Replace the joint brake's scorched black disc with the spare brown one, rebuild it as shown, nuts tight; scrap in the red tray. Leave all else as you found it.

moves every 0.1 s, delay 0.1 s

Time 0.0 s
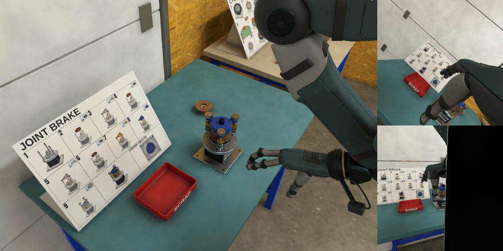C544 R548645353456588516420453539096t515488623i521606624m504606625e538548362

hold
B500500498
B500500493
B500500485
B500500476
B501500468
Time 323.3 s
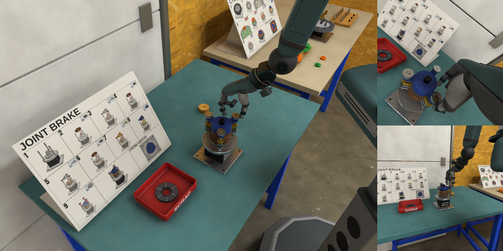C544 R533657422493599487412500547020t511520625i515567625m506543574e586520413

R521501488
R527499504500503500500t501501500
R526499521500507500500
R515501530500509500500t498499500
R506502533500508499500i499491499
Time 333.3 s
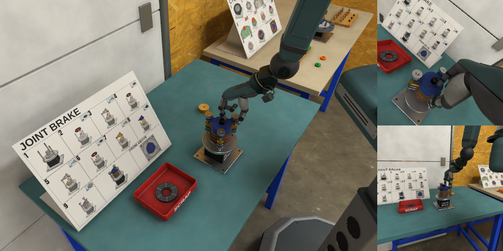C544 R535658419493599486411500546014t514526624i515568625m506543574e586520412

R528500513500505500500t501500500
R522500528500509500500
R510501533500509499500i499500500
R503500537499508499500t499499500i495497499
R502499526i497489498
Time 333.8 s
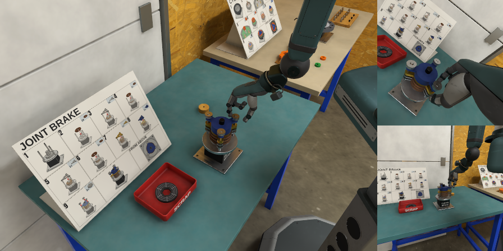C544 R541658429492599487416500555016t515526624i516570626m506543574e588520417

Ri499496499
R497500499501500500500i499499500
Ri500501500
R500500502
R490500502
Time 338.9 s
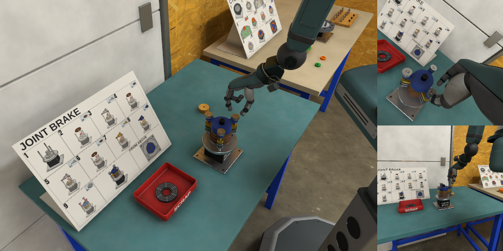C544 R537652426492599487414500551015t516526624i515568625m506543574e591516414

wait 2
Rt500499501i500502501
Rt499491502i499510502
Rt499479502i499520502
Rt500469499i500530498
Rt501475498i501524497
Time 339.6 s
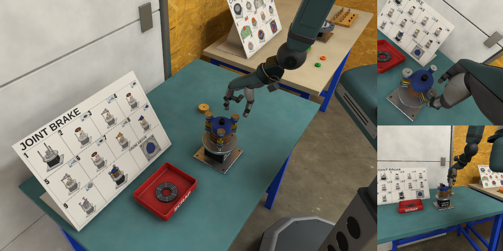C544 R537652426492599487414500551046t515505626i514589627m506543574e591516414

Rt500482496i501516496
Rt500492498
hold
hold
R500500500501499500500t500510501i500488502
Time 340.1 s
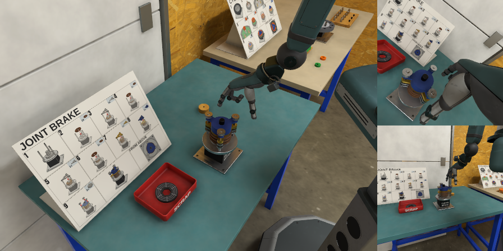C544 R537652426492599487414500551071t515488623i515605623m506543574e591516414

R500501500502497500500t500511501i500481496
R500501500503496499500t500513500i500483493
R500501500503495499500t500510495i501485483
R500501500504495499500t500511489i501489487
R500502500504494499500t500512484i500495493
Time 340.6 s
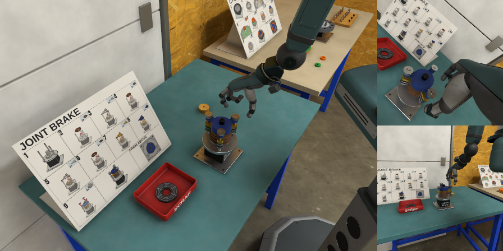C544 R537653426494599491411499545037t516508620i516577609m506543574e590516414

R500503499505493499500t500510487i500497498
R500503499506492499500t499502499i500497499
R500503499506491498500t500501503i501494498m500500498
R500502500506491498500t500503497i500499500m500501500
R500502500507491499500t501502495m500500501
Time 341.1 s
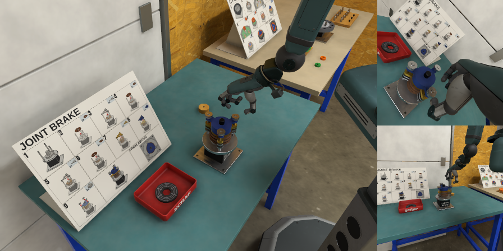C544 R537654426497600501405497531026t516517611i517572607m506544573e589517413

R500503499507491499500m500500501
R500503499506491498500t500502498
R499502499506491498500t500502499
R500502500507491499500t500502500
R500503500507491499500
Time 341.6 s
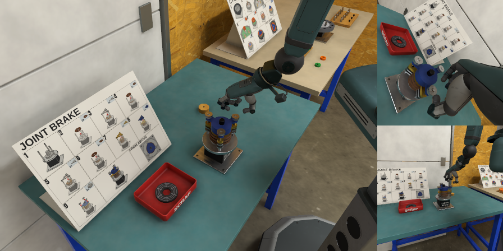C544 R537655426499599513401497515024t516520606i516573607m506544574e588518413

R500503500507491499500
R500503499506491498500
R500503499506492499500
R500502500505493499500
R500502500505494499500
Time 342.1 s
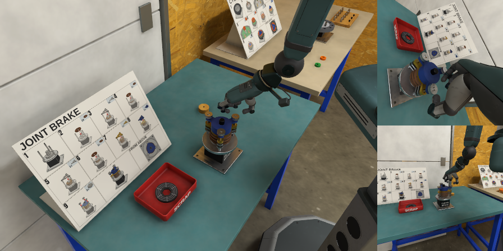C544 R537657427498597523400498500024t516520606i516573607m506544574e587520412

R500502499504494499500
R500503499504495499500
R500504500503496499500
R500506500
R501508500
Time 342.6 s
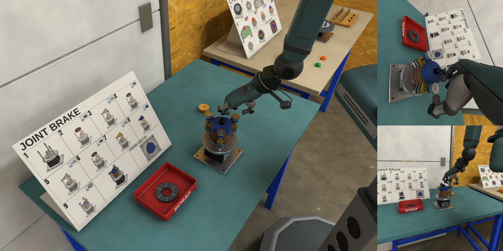C544 R537659427498596529400500492024t516520606i516573607m506544574e585521412

R501508500
R500506500
hold
hold
hold
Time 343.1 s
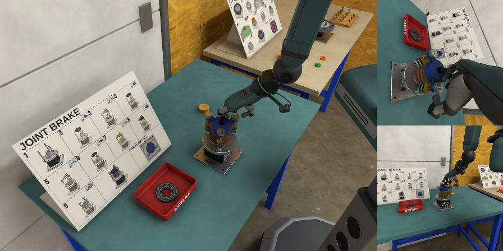C544 R537661427498596529400500492024t516520606i516573607m506544574e583523413

Rt501504500i501495500
hold
Ri501495500
R500500500499501500500t500503500i500495500
R501500500495506500500t500503500i500495500
R501500501492511500500i500495500
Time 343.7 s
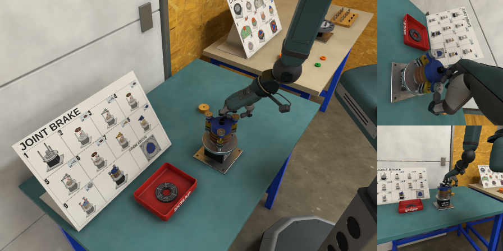C544 R537661427499596526400500495014t517525607i517566608m506543574e584523413

R500500501490513500500t501503500i500500501
R501500501489514501500t501503500i500501500
R501500501489515501500t500501500i500499500
R501500501490515502500t500509496i502488494m500500499
R500500501490514502500t502519491i505479488m500500497
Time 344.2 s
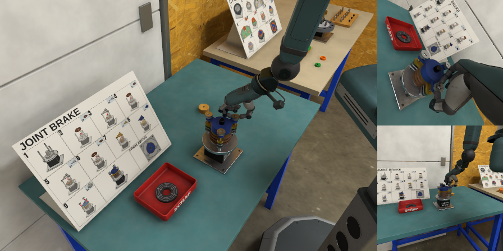C544 R537662426502600508402500520010t517528606i518564608m506543574e584523414

R501500501490514503500t503526485i506474482m500500497
R501500501491514503500m500500497
R502500502491514504500t505528484i506473482m500500497
R502501502491515504500i506473481m500500497
R502501501490515505500t507527483m500500497
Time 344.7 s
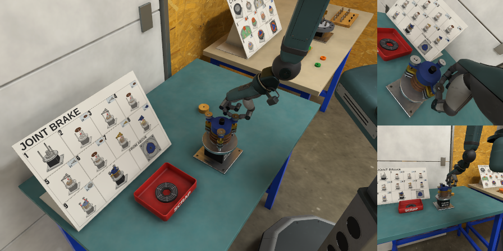C544 R537661426496600493409500542009t514529607i518564608m506544569e584523415

R502501501490515505500
R502501501491514506500m500500497
R502501501491514507500
R502502501491514507500t510527483m500500497
R501502502494509504500
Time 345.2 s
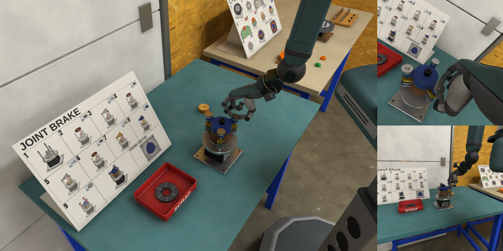C544 R537661425481596478424500565008t510530606i519564609m506544565e583525417

R501502502498504502500
Rt513526483i506472479m500501499
hold
R500500500500500500500
hold
hold
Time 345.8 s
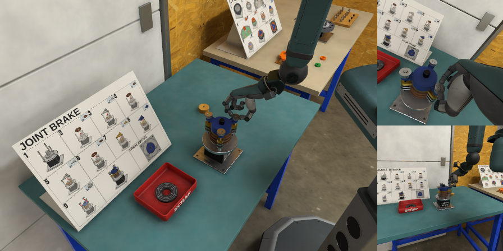C544 R537661425479595477425500567009t509531606i518564609m506545563e583525416

hold
Rt512524486i505475483
R501501502t506510495i502488494
R501502502500501500500t500499500i500501500
R501502502t499497500i499503500
Rt499495500i499505500
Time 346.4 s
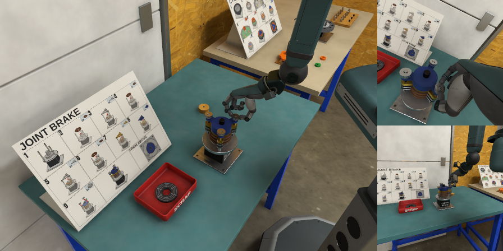C544 R537661425479595477426500567011t509530606i518566609m506545563e583525417

Rt502488502i499510499m500499504
R501500502t505491501i499508498m500500506
Rt506496500i499504499m500500506
Rt505500499i500500499m500500506
Rm500499505
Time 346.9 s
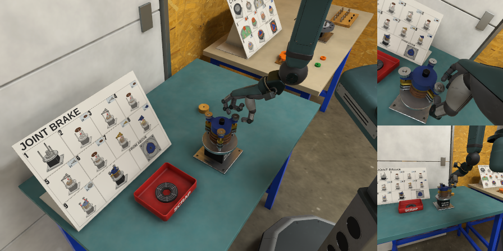C544 R537662426479595477426500567024t515520607i516575608m506544570e583526417

R500499500i500499500
R500492500m500500502
R499484499500499500500
R498484497502496499500
R496489494505492498500
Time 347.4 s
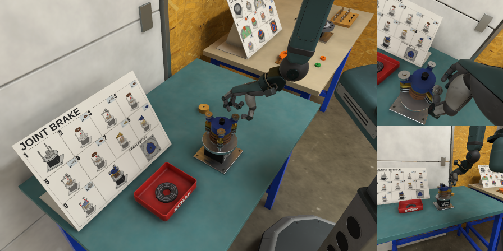C544 R537657425479595478425499566023t516520607i516574608m506543574e586521416

R495495494506490498500
R494498494506490498500
R495500494506490498500
R495500493506491498500
R496500493506491498500
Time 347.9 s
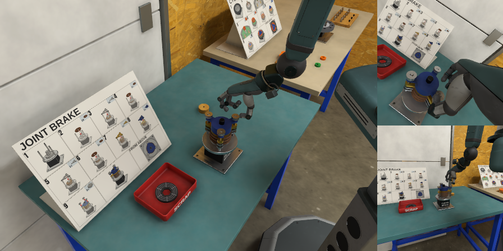C544 R534656422486598485414496551023t516520607i516574608m506543574e586520413

R495500493506490498500
R495500493506490498500
R495500493506490498500
R495499493506490498500
R495499493506490499500
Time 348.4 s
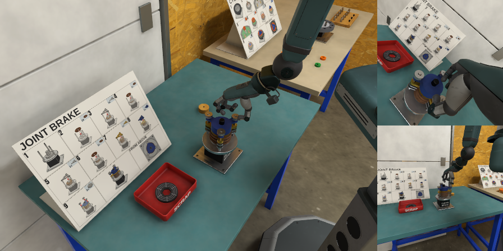C544 R532656420492600494406494535023t516520607i516574608m506543574e586520410

R495500493506490499500
R495500493506490498500
R495500493506490498500
R495499493507490499500
R496500492507490499500
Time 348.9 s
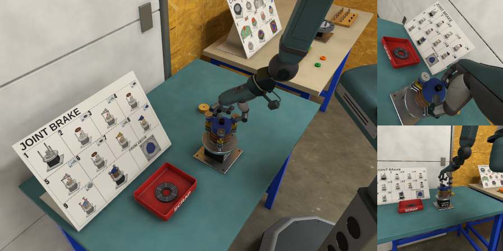C544 R530656417495600504402494519023t516520607i516574608m506543574e585520408

R495500492506490499500
R495500493506490498500
R495500493507490499500
R496500493507490499500
R496500492506490499500
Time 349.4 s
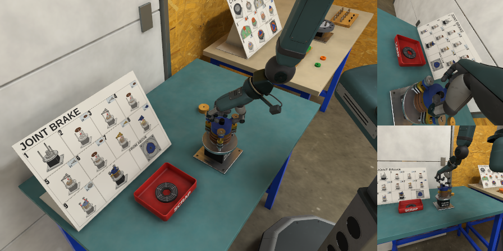C544 R527656413495599516400495498023t516520607i516574608m506543574e584521405

R495500491508488499500
R494501490510485498500
R494504491509486498500
R495508493507490499500
R497512495503494500500
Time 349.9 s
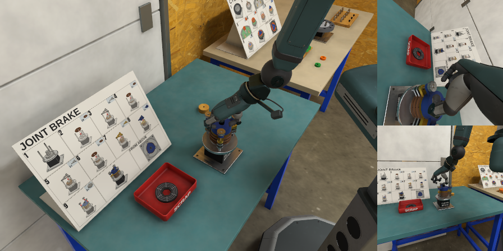C544 R524658410493596529403500475023t516520607i516574608m506543574e582522402

R499513497501498500500
R500510499
hold
hold
hold
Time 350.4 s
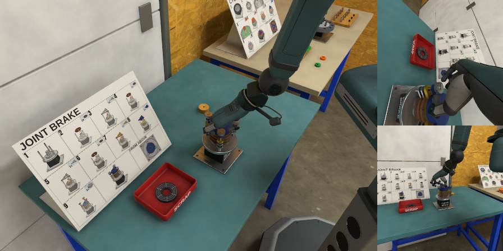C544 R524662409492595529404500474023t516520607i516574608m506543574e580526402

Rt501504500i501495500
hold
Rt501505500i501495500
R500500500499502500500i500495500
R500500501495506499500i500495500
R500500501492511498500t500502500i500495500
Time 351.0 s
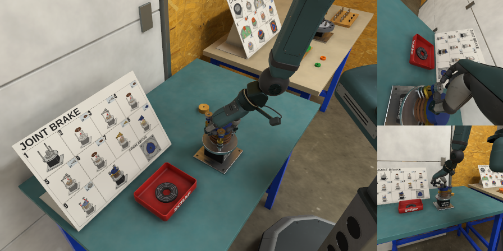C544 R524662409494596527403500477014t517526607i517566608m506543574e580526402

R500499501490513498500t501503500i501495500
R501499501489514499500t501503500i500500499
R501500501489515499500t500504498i501495497
R501500501490514500500t501514493i503484491m500500497
R501500501490514501500t502523487i505476485
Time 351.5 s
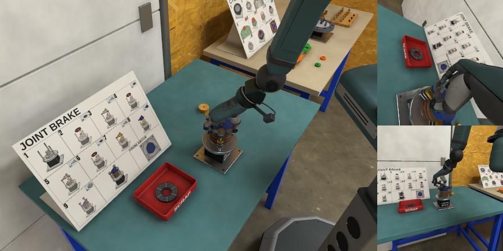C544 R524662409500600509400500502010t517528606i518564607m506544573e580525404

R501500501490514501500t504526486i506475483m500500497
R501500502490514501500t505528484i506473482m500500497
R502500502490515502500m500500497
R502501502490515503500i506473481m500500497
R502501502490515503500m500500497
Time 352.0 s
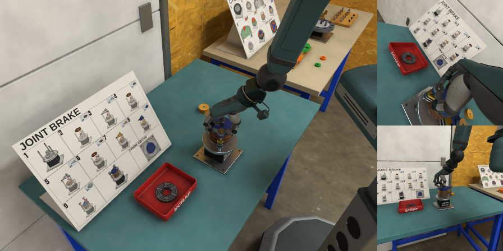C544 R524661408497600491404500527009t513529607i518563608m506544568e580525405

R502501502490514503500
R502502502490514504500m500500497
R502502502490515505500
R502502502490514505500t511527483m500501498
R502502502493509503500
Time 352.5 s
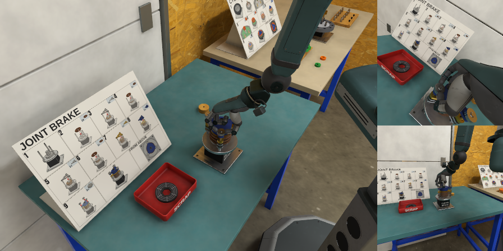C544 R524661408486596476413500550009t509530606i519564609m507544564e579526406

hold
hold
R500500500500500500500t514526483i505472479m500501499
hold
hold
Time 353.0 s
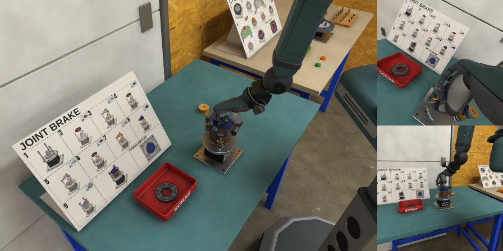C544 R524661408484595474414500552009t509530607i519564609m506545563e579526406

hold
Rt513524486i505475482
R500501501t506511495i501488494
R501502502500501500500t500499500i500501500
Rt500497500i501503500
Rt499494501i500505500
R501501502t502488501i499511499m500499504
